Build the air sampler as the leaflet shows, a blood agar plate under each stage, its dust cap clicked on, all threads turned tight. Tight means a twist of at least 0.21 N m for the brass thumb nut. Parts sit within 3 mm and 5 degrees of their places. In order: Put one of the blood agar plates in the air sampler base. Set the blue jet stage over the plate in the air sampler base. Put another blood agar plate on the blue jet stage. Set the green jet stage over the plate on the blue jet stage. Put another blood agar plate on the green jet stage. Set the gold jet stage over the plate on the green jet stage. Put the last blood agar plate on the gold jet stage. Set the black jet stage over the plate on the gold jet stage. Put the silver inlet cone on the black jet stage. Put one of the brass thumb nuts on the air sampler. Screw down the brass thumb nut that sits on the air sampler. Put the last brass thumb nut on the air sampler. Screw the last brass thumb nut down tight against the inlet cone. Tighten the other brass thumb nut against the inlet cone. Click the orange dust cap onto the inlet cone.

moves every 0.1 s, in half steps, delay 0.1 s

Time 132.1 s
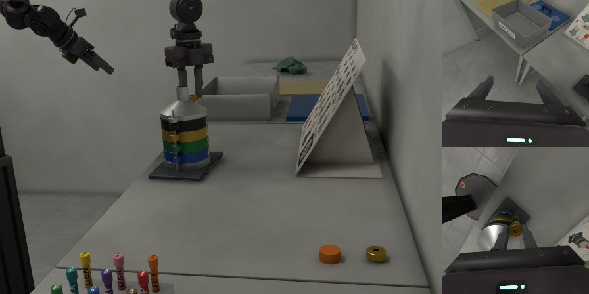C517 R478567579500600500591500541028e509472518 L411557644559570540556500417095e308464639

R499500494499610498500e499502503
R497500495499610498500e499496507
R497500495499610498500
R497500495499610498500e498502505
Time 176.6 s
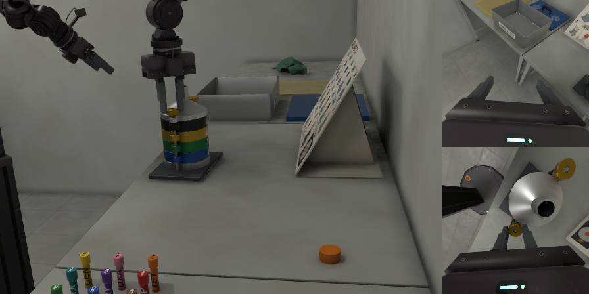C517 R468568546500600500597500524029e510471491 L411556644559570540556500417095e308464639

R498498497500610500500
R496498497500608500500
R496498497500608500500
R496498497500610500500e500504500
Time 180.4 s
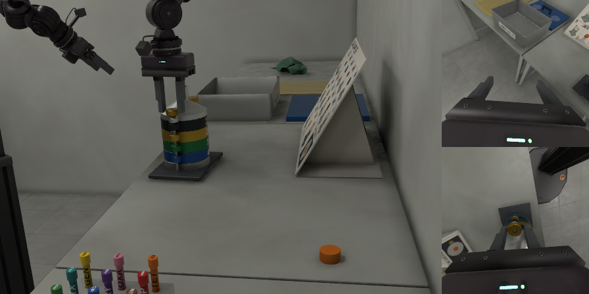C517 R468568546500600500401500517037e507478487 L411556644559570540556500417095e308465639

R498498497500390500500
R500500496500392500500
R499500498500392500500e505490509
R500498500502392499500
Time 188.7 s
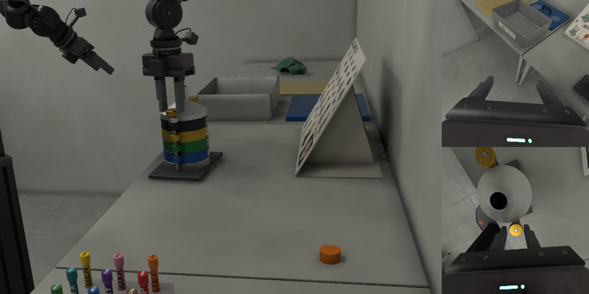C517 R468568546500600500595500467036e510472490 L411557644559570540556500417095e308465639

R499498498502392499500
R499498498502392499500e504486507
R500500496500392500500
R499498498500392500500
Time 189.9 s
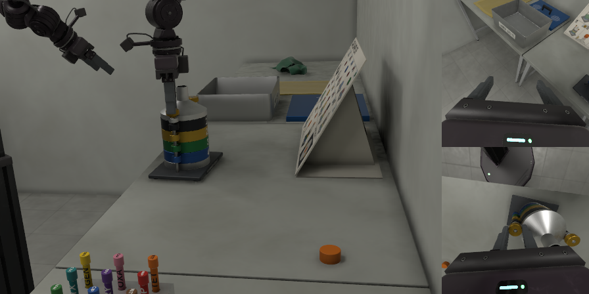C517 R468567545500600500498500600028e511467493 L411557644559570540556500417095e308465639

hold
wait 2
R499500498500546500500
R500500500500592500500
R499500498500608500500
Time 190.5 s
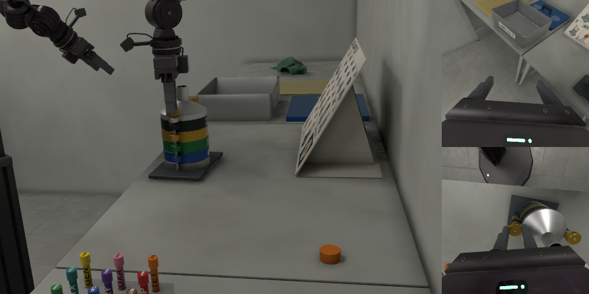C517 R468567545500600500521500598028e511469493 L411557644559570540556500417095e308465639

R499500498500608500500
R499500498500608500500e500506496
R499500498500608500500
R498500497500610500500
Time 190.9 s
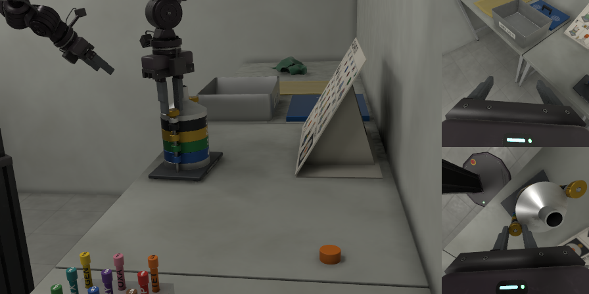C517 R468567546500600500586500552028e510471491 L411556644559570540556500417095e308464639

R498500497500610500500
R498500497500608500500
R498500497500610500500e500504496
R496500497502610499500
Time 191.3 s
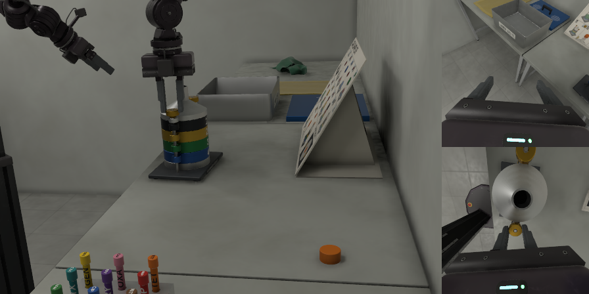C517 R469568546500600500596500472028e509473490 L411557644559570540556500417095e308464639

R496500497502608499500
R496500497501608502500
R496500497501610502500
R495500498501610502500e500504496
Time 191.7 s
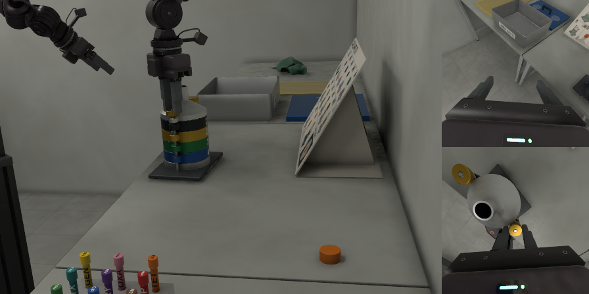C517 R469568546501600500545500411028e509475488 L411557644559570540556500417095e308465639

R495498498501608502500
R495498498501608502500
R495498498503608501500
R495498498503610501500
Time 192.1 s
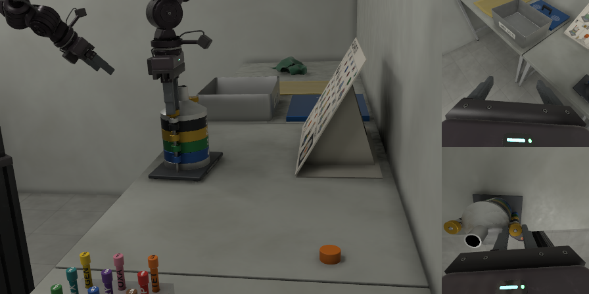C517 R469568545501600500465500406028e508476488 L411557644559570540556500417095e308464639

R496498500503610501500e498504497
R496498500503608501500
R496498500503608501500
R497498502503608501500
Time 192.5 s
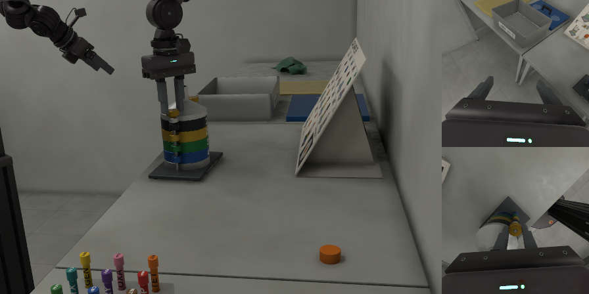C517 R469568545500600500407500462028e507478486 L411556644559570540556500417095e308464639

R497498502500608500500
R497498502500608500500e501502502
R498498501502610499500
R498498501502610499500
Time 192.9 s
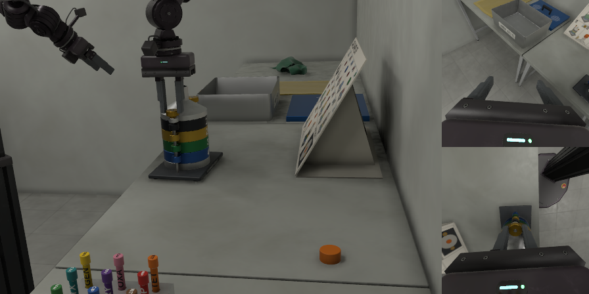C517 R468568545500600500409500542028e507479486 L411556644559570540556500417095e308464639

R498498501502602499510
R498498501502562499508
R500498500502522499500
hold
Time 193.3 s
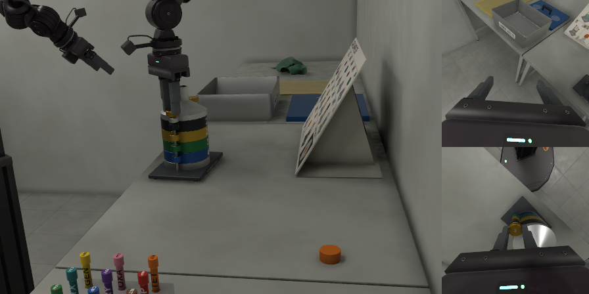C517 R468568545500600500447500585028e506480485 L411557644559570540556500417095e308465639

hold
hold
hold
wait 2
R499500498500458500500
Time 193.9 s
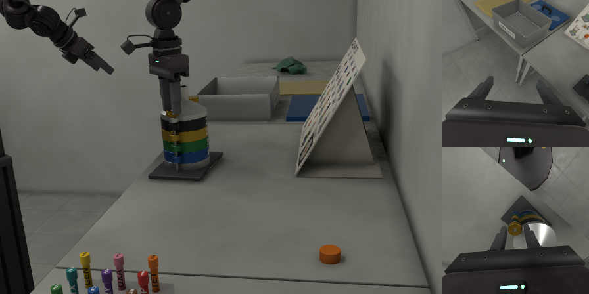C517 R468568546501600500448500585036e506480485 L411557644559570540556500417095e308465639

R499500498500414500500e506490506
R499498498500398500500
R499498498500396500500
R498500497500396500500
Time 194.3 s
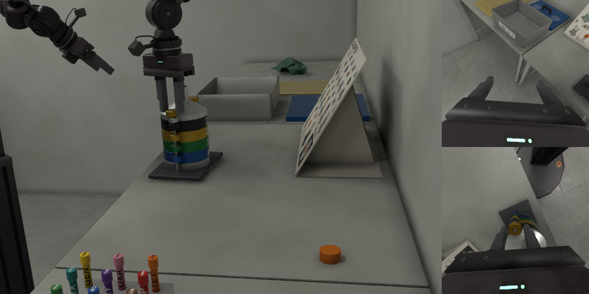C517 R468567546500600501409500540036e507479486 L411557644559570540556500417095e308465639

R498500497500396500500
R499498498499396498500
R499498498499396498500e506490510
R499500498500396500500
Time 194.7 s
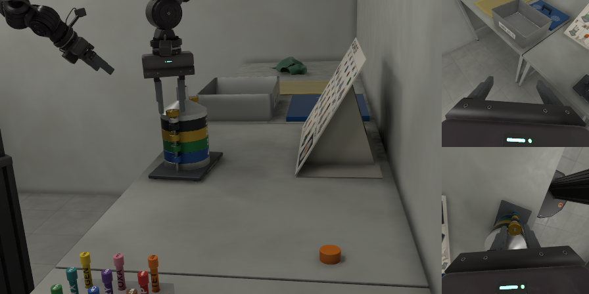C517 R468567546500600500407500464036e508478487 L411556644559570540556500417095e308464639

R499500498500396500500
R499500498500396500500
R499498498500396500500e506490506
R501500497500398500500
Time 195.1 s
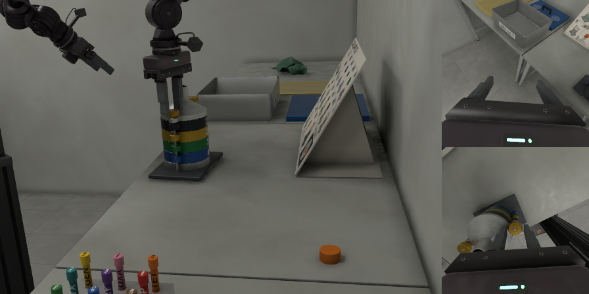C517 R468568546500600500460500408036e508476488 L411557644559570540556500417095e308465639

R501500497502396499500
R499498498502396499500
R499498498500396500500e505490509
R499500498500396500500
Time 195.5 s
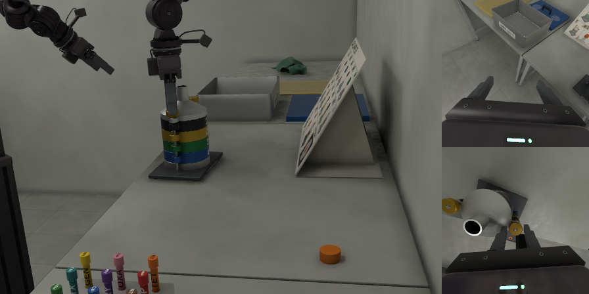C517 R468567546500600501536500407036e509474489 L411557644559570540556500417095e308465639

R499500498500396500500
R498498497500396500500
R498498497502396499500e502486508
R499500498502396499500
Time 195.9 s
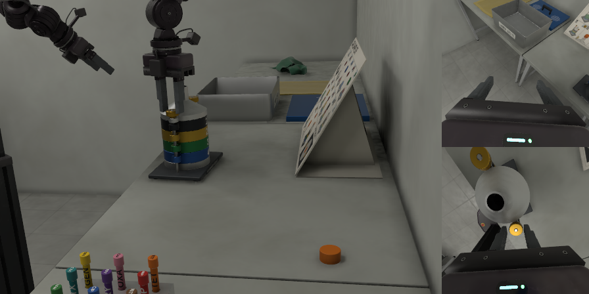C517 R468568546500600500587500451036e509473489 L411557644559570540556500417095e308464639

R499500498500396500500
R499500498499396498500
R499498498500396500500
R499498498500396500500
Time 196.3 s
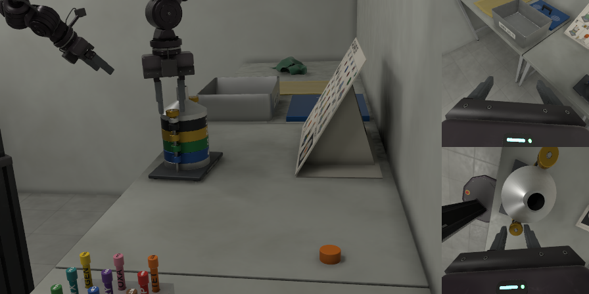C517 R468568546500600500593499537036e510471491 L411557644559570540556500417095e308465639

R501500497500396500481
R499500498500396500500e505488509
R499498498500404500500
R499498498500440500500
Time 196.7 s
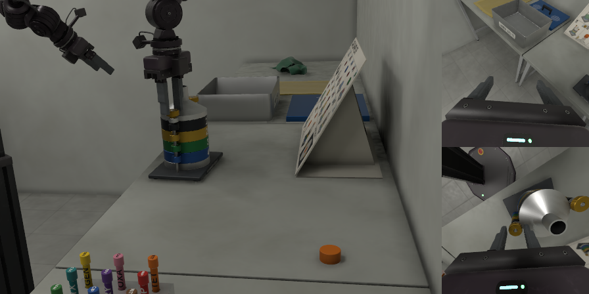C517 R468568546500600500540500592036e511469492 L411557644559570540556500417095e308465639

hold
R499500498
hold
hold
hold
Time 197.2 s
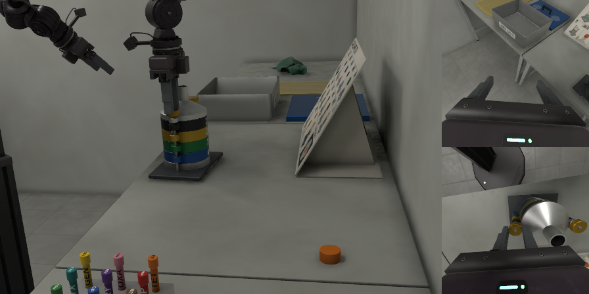C517 R468567545500600500524500597029e511468493 L411557644559570540556500417095e308465639

R499500498500546500500
R499500498500592500500
R499500498500608500500e500506496
R499500498500610500500
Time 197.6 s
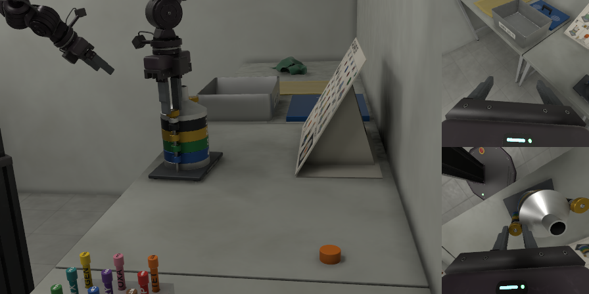C517 R468567546500600500571500571029e510470492 L411557644559570540556500417095e308465639

R499500498500610500500
R498500497502610499500
R498500497502610499500
R498500497500610500500e498508497
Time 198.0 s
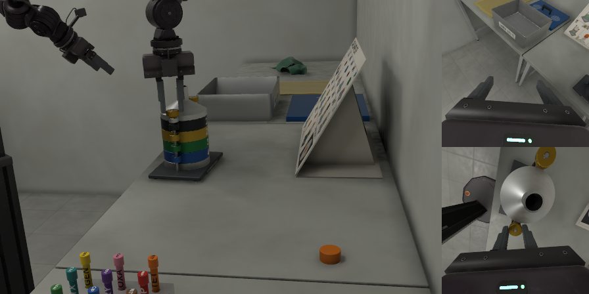C517 R468568546500600500600500505029e510472490 L411557644559570540556500417095e308464639

R498500497500610500500
R496500497500612500500
R496500497500610500500e500506500
R496500497501610502500
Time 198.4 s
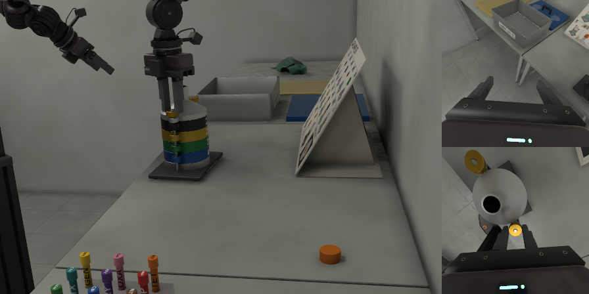C517 R469568546501600500564500423029e509474489 L411557644559570540556500417095e308464639

R496498497501610502500
R495498498501610502500
R495498498501612502500
R495498498501612502500e499504498
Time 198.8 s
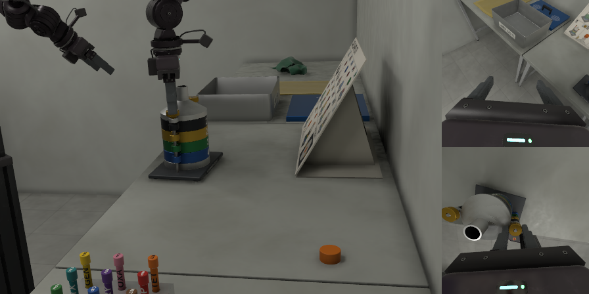C517 R469568545501600500485500401029e508476488 L411557644559570540556500417095e308464639

R495498498501610502500
R496498500501602502500
R497498499500566500500
hold
